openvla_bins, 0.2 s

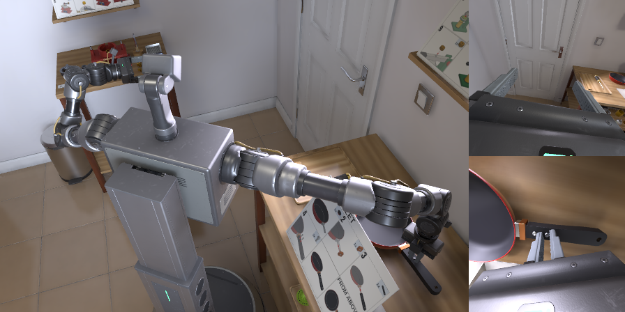R 593 331 1351, 7 70 71, 65 51 -57, 13. L -344 -361 1675, 93 -19 31, 35 73 -59, 110. Base. Camera 2162, -7 -70 -71

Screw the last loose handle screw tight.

128 128 128 123 68 67 30 128 128 128 128 128 128 255 128 128 128
